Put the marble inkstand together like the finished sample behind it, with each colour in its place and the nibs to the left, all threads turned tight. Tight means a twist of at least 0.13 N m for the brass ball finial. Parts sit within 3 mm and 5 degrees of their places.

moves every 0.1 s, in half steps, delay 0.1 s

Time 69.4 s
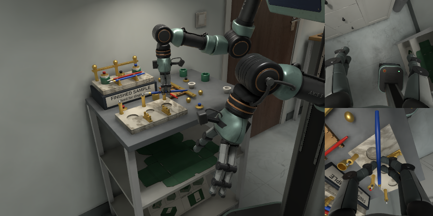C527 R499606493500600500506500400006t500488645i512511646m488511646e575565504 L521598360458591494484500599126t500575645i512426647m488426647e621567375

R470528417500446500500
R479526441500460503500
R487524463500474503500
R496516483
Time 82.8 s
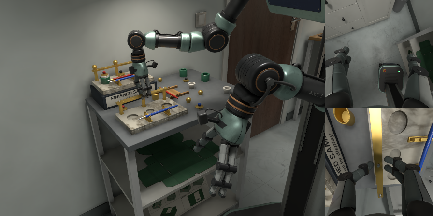C527 R474611499502600497553496415024t500479645i512520646m488520647e552557506 L521598360458591494484500599126t500575645i512426647m488426647e621567375

R515454520502522501500t500504499i500497499m500495499
R528462539502542501500t500502500i500498500m500497500
R535480558500558500500t500505499i500496499m500496499
R539494566500568500500t500500501i500500501m500501501
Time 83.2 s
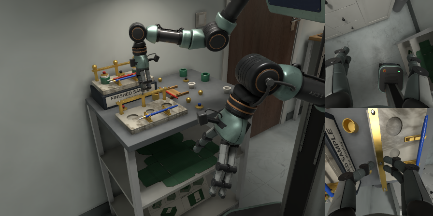C527 R475605501501600498544498410020t500481645i512518646m488517646e555557511 L521598360459591494484500599126t500575645i512426647m488426647e621567375

R540506570500572500500t500504499i500497499m500497499
R540512567502572501500t500498501i500501501m500502501
R541518566503574500500m500501500
R545524561501574498500
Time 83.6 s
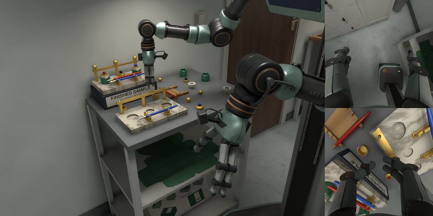C527 R483604515499600498498498400016t500484645i512516646m488516646e563555525 L521598360458591494484500599126t500575645i512426647m488426647e621567375

R548532558500574500500
R549538557500572500500
R549542557501572498500
R546544551501568498500
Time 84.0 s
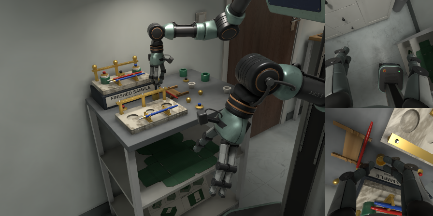C527 R493611529499600499443499418019t500482646i512518647m488517647e573552537 L521598360458591494484500599126t500575645i512426647m488426647e621567375

R538542539501554498500
R527534527500536500500
R514520512500518500500
hold
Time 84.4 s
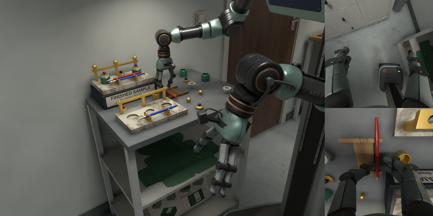C527 R500620538500600500416500445019t500482646i512518647m488517647e579549543 L521598360458591494484500599126t500575645i512426647m488426647e621567375

hold
R501496498502500501500
hold
hold
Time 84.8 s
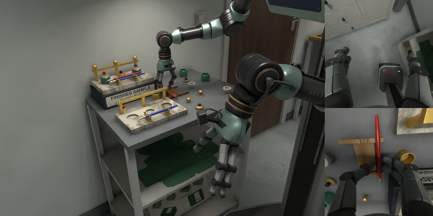C527 R501621538500600500415500448019t500482646i512518647m488517647e579549543 L521598360458591494484500599126t500575645i512426647m488426647e621567375

R504510498
R504522498t500501500i500499500
R503528497t500504499i500497499m500497499
R501522498t500504500i500496500m500497500
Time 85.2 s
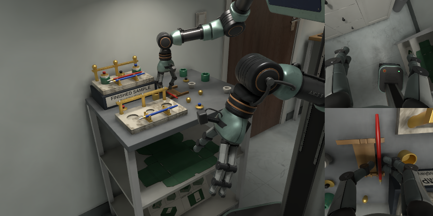C527 R501623538500600500415500448019t500482646i512517647m488517647e579550542 L521598360458591494484500599126t500575645i512426647m488426647e621567375

R501512498t500505500i500495500m500496500
Rt500504500i500495500m500496500
Rt500505500i500495500m500496500
Rt500505500i500495500m500496500
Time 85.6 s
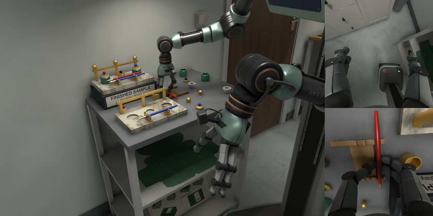C527 R501627538500600500415500448010t500487645i512513647m488514646e579552540 L521598360458591494484500599126t500575645i512426647m488426647e621567375

Rt500499500i500499500m500496500
Rt500503498i500497498m500498499
Rt500506497i500495497m500496498
Rt500510496i500493497m500495498
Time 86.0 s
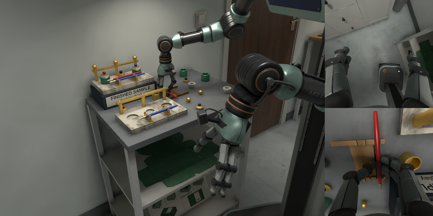C527 R501627538500600500415500448008t500487646i512511647m488511647e579552540 L521598360458591494484500599126t500575645i512426647m488426647e621567375

Rm500495498
hold
hold
R501494498
R503478497499500502500
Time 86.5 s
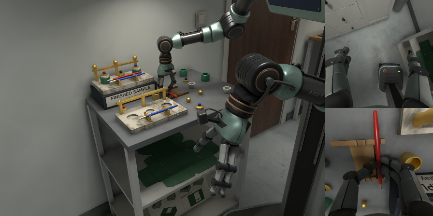C527 R501627538500600500415500448006t500489645i512511646m488511646e579552540 L521598360458591494484500599126t500575645i512426647m488426647e621567375

R505460494
R512442479496498505500
R519432461495492506500
R523428441494478508500
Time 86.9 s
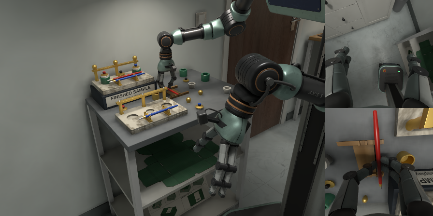C527 R501620536498600499415498447006t500489645i512511646m488511646e581549544 L521598360459591494484500599126t500575645i512426647m488426647e621567375

R522430427492464509500
R513444422492450509500
R503458424492438506500
R494474427491434505500
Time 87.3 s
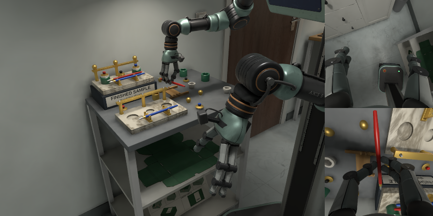C527 R505607523493600494430490430006t500489645i512511646m488511646e585544549 L521598360458591494484500599126t500575645i512426647m488426647e621567375

R488486430492434504500
R484494429492434504500
R478500430490434502500
R474508428490434502500
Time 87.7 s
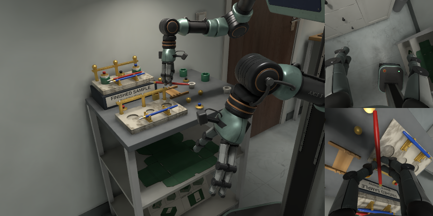C527 R503604510494599486464485408006t500489645i512511646m488511646e582553539 L521598360459591494484500599126t500575645i512426647m488426647e621567375

R466514425489434501500
R459522421490436499500
R453528419490436499500
R456530422488440498500
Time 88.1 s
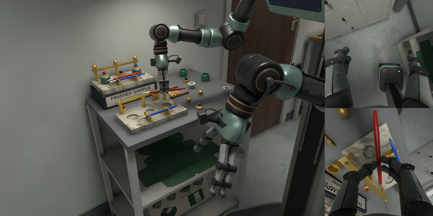C527 R496607493504597477514476404006t500489645i512511646m488511646e572561520 L521598360458591494484500599126t500575645i512426647m488426647e621567375

R461530434491450498500
R475528453494464498500
R483524470496476499500
R493514486
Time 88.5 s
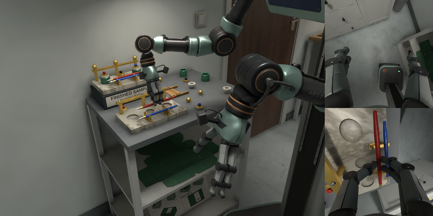C527 R488613479515595474546470417006t500489645i512511646m488511646e559560503 L521598360459591494484500599126t500575645i512426647m488426647e621567375

hold
hold
hold
Rm500494498
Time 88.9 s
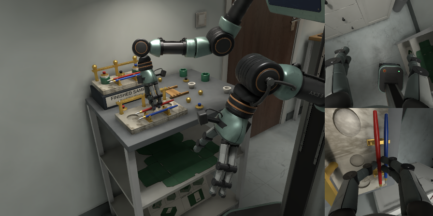C527 R487615477516595473550469419006t500489645i512511646m488511646e557560501 L521598360458591494484500599126t500575645i512426647m488426647e621567375

hold
R502498501
R500498503
hold
hold
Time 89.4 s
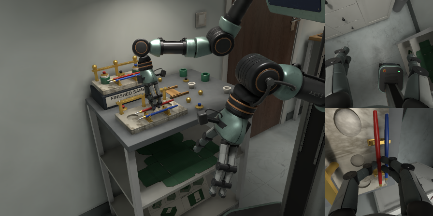C527 R487615477516595473550469419006t500489645i512511646m488511646e557560501 L521598360458591494484500599126t500575645i512426647m488426647e621567375

hold
R503502500
R502508501500502500500
R503510500
R503510500
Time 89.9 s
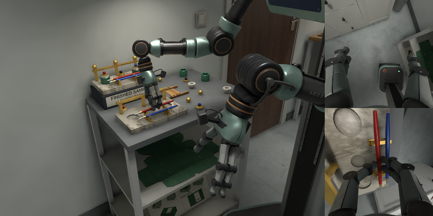C527 R487617478516595473549469419006t500489645i512511646m488511646e557560501 L521598360458591494484500599126t500575645i512426647m488426647e621567375

R503510500
R502510501
hold
R503500500
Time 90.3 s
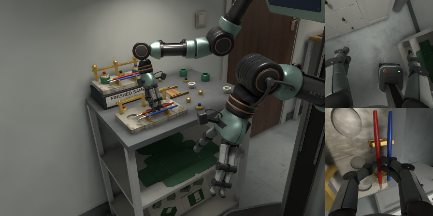C527 R487619478516595473549469419006t500489645i512511646m488511646e557560501 L521598360458591494484500599126t500575645i512426647m488426647e621567375

hold
hold
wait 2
Rt500504498i500497499m500497498
Rt500499500i500499500m500499500
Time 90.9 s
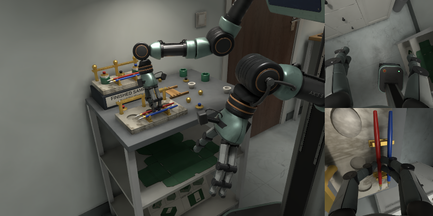C527 R487619478516595473549469419006t500489645i512511646m488511646e557560501 L521598360458591494484500599126t500575645i512426647m488426647e621567375

Rt500498500i500502500m500502500
Rt500498500i500503500m500503500
Rt500497500i500504500m500504500
hold
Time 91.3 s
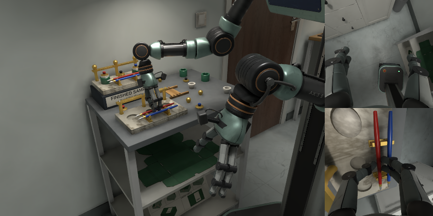C527 R487619478516595473549469419010t500486645i512513647m488513646e557560501 L521598360458591494484500599126t500575645i512426647m488426647e621567375

hold
Rt500499500
R502488501t500492500i500508500m500507500
R505472504502500501500t500491500i500509500m500508500
R515464513505498504500
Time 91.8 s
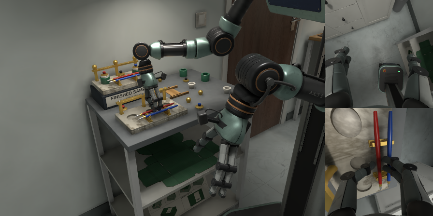C527 R487618478516595473549469419017t500483646i512517647m488517646e557560501 L521598360458591494484500599126t500575645i512426647m488426647e621567375

R532468527509496505500
R549478544510494506500i500501500
R566484558512492507500
R580494572514490509500
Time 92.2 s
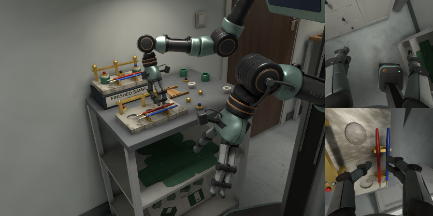C527 R491613481514596478552474418032t500475646i512524647m488523647e563562505 L521598360459591494484500599126t500575645i512426647m488426647e621567375

R589502580515488510500
R593510583515488510500
R591518581515490510500
R582522574514492509500
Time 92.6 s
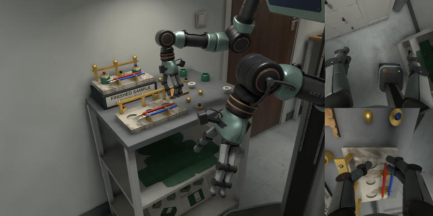C527 R509613499507599489560487421032t500475646i512524647m488524647e582562521 L521598360458591494484500599126t500575645i512426647m488426647e621567375

R569522561511492509500
R551522545509494508500
R535522530506496505500
R521518518505498504500
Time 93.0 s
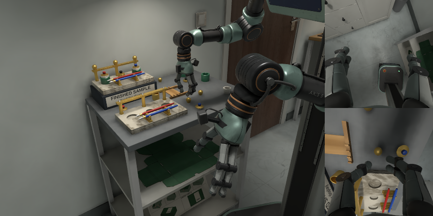C527 R523618512501600498564498424032t500475646i512524647m488524647e597554537 L521598360458591494484500599126t500575645i512426647m488426647e621567375

hold
hold
hold
hold
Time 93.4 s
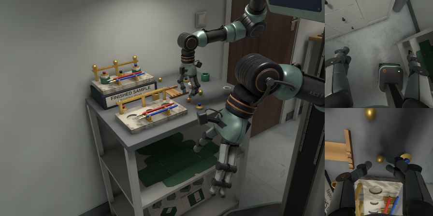C527 R525620515500600500565500424032t500475646i512524647m488524647e600552539 L521598360458591494484500599126t500575645i512426647m488426647e621567375

hold
R503498497
hold
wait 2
R501510498
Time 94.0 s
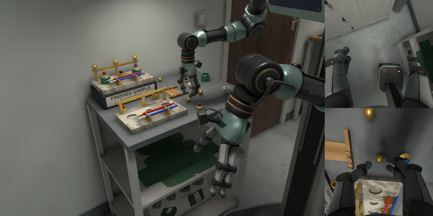C527 R525620514500600500565500424032t500475646i512524647m488524647e600553539 L521598360458591494484500599126t500575645i512426647m488426647e621567375

R501520498
R501528498
R503528500t500503500i500496500m500497500
R503524500t500505499i500496499m500497499
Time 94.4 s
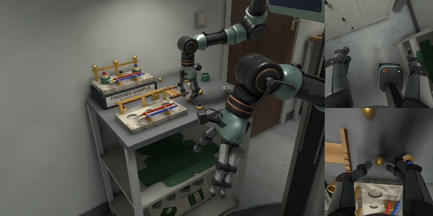C527 R525624514500600500565500424032t500475646i512524647m488524647e601554536 L521598360458591494484500599126t500575645i512426647m488426647e621567375

R503516500t500503500i500496500m500497500
R503508500t500505500i500495500m500495500
Rt500504500
Rt500505500i500495500m500496500
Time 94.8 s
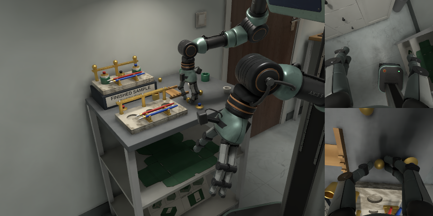C527 R525628514500600500565500424022t500480645i512519647m488520646e601556534 L521598360458591494484500599126t500575645i512426647m488426647e621567375

Rt500505500i500495500m500495500
R501498498t500499500i500495500
Rt500501500i500499500m500499500
Rt500507497i500495497m500496498
Rt500515494i500491496m500493497
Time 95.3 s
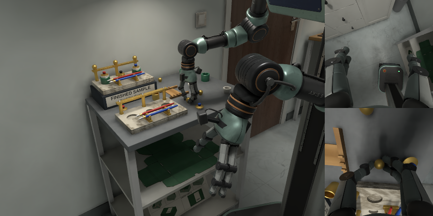C527 R525628514500600500565500424017t500481646i512515647m488516647e601556534 L521598360458591494484500599126t500575645i512426647m488426647e621567375

Rt500518493i500488495m500489496
Rt500516493
Ri500487496m500489496
hold
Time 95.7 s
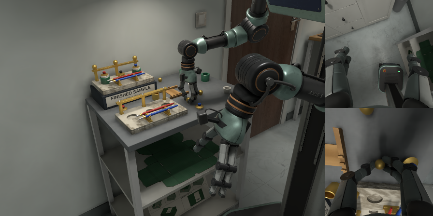C527 R525628514500600500565500424014t500484645i512515646m488516646e601556534 L521598360459591494484500599126t500575645i512426647m488426647e621567375

hold
R500494500
R498480499500498500500
R492462494
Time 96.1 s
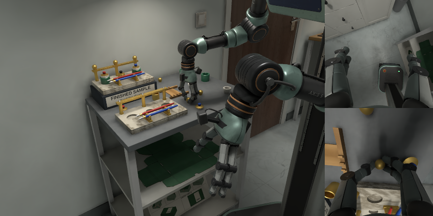C527 R525628514500600500565500424014t500485645i512515647m488516646e601556534 L521598360458591494484500599126t500575645i512426647m488426647e621567375

R477448481500492500500
R456444466498486499500
R433444452498478499500
R413448445498474499500
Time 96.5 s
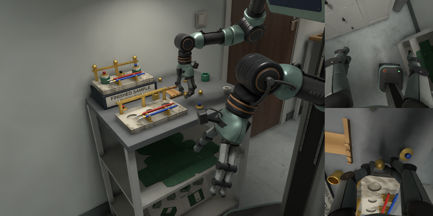C527 R520619511500600500569500428014t500485645i512515647m488516646e596557533 L521598360458591494484500599126t500575645i512426647m488426647e621567375

R398452444498470499500
R392458449500472497500
R388464453501472498500
R384466458500472500500
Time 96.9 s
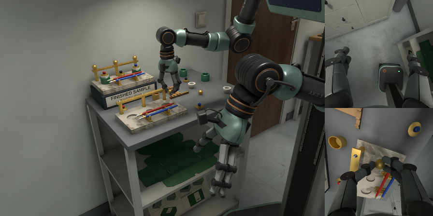C527 R503610501501600499580498441014t500485645i512515647m488516646e577563516 L521598360458591494484500599126t500575645i512426647m488426647e621567375

R382470461500472500500
R380474462500474500500
R383478465500474500500
R388480469499476502500
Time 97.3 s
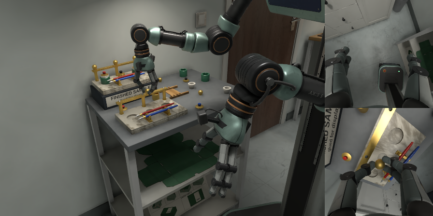C527 R479604493503600499590497457014t500485645i512515647m488516646e553558501 L521598360458591494484500599126t500575645i512426647m488426647e621567375

R402488473499480502500
R417496478500484500500
R440504484500488500500
R464510490500492500500
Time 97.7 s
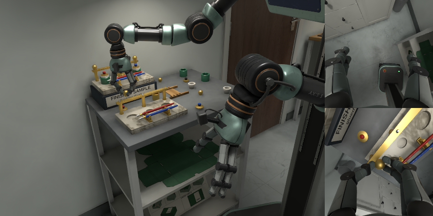C527 R457602486504600499596496472014t500485645i512515647m488516646e532542493 L521598360458591494484500599126t500575645i512426647m488426647e621567375

R484510497499496502500
R496502499
hold
hold
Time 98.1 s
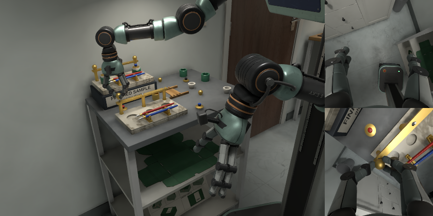C527 R450604484505600499597495478014t500485645i512515647m488516646e526535491 L521598360458591494484500599126t500575645i512426647m488426647e621567375

hold
hold
R504498501
hold
hold
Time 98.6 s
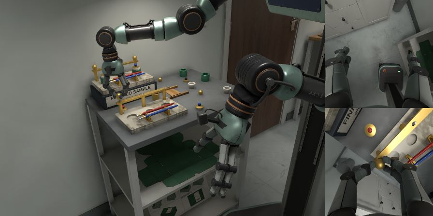C527 R450604484504600499597496477014t500485645i512515647m488516646e526535491 L521598360459591494484500599126t500575645i512426647m488426647e621567375

hold
R504502501
R504506501
R506508502
Rt500514494i500487494
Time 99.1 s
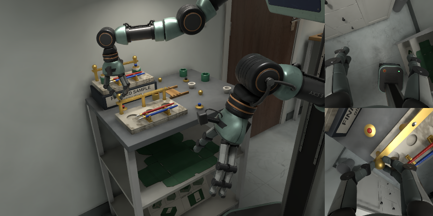C527 R450605484504600499597496477014t500485645i512515647m488516646e527535491 L521598360458591494484500599126t500575645i512426647m488426647e621567375

R503500503
R499498502
R498498499
R501498496
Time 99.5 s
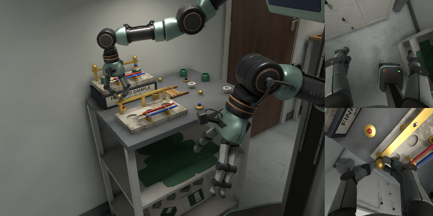C527 R450606485504600499597496477014t500484645i512515646m488516646e526535491 L521598360458591494484500599126t500575645i512426647m488426647e621567375

hold
R507498498
R507500501
R506504502
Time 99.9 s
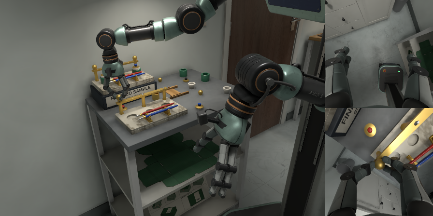C527 R450606484504600499597496477014t500484645i512515646m488515646e526535491 L521598360459591494484500599126t500575645i512426647m488426647e621567375

hold
hold
hold
R504498501500546500500
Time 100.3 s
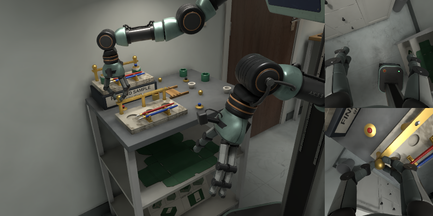C527 R450606484504600499597496477014t500484645i512515646m488515646e526535491 L521598360458591494484500599126t500575645i512426647m488426647e621567375

R506500502500592500500
R506500502500614500500
R506498502500616500500
R506498502500616500500
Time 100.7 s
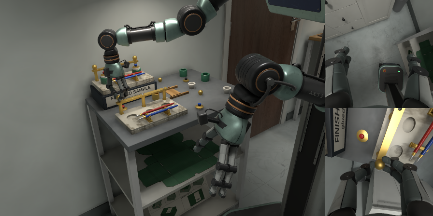C527 R450606485503600497574496433014t500484645i512515646m488515646e527536492 L521598360458591494484500599126t500575645i512426647m488426647e621567375

R507500501500620500500
R507500501498620499500
R506498500498616499500
R506498500500616500500
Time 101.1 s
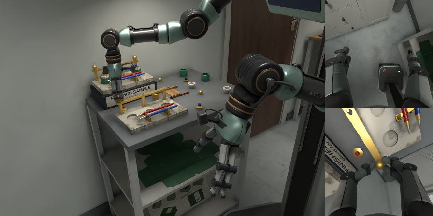C527 R450606485499600496501496400014t500484645i512515646m488515646e530540493 L521598360458591494484500599126t500575645i512426647m488426647e621567375

R506498500500618500500
R506498500500618500500
R506498500500618500500
R504500498500616500500
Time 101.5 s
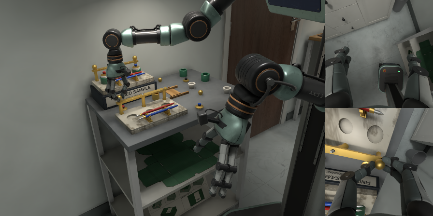C527 R451606485497600497428496431014t500484645i512515646m488515646e532542492 L521598360458591494484500599126t500575645i512426647m488426647e621567375

R504500498500618500500i500487495m500488495
R504498498500618500500
R503498500500616500500
R503498500500616500500
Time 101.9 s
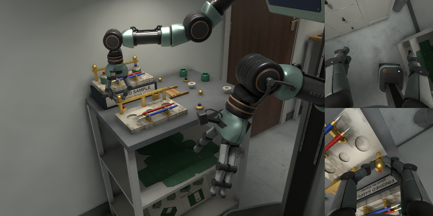C527 R451607484496600501400496506014t500485645i512515646m488516646e533543491 L521598360458591494484500599126t500575645i512426647m488426647e621567375

R503498500500620500500
R503498500502616501500
R503498500502618501500
R502498501500618500500
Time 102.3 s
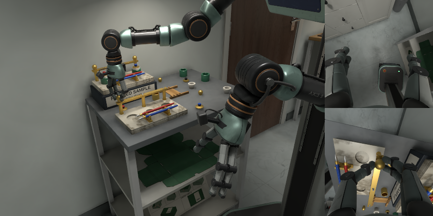C527 R451607484498600503428496570014t500484645i512515646m488515646e531541490 L521598360458591494484500599126t500575645i512426647m488426647e621567375

R502498501500616500500
R502498501500618500500
R503498503502620501500
R503498503502618501500
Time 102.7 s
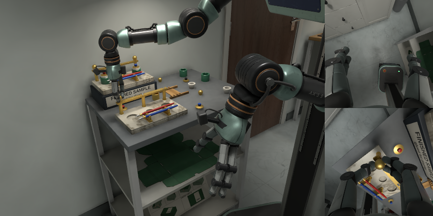C527 R450607484501600504513496599014t500484645i512515646m488515646e529538489 L521598360458591494484500599126t500575645i512426647m488426647e621567375

R503498503500618500500
R503498503500618500500
R505498504500612500500t500511496i500491497m500491497
R505498504500576500500t500504499i500497499m500497499
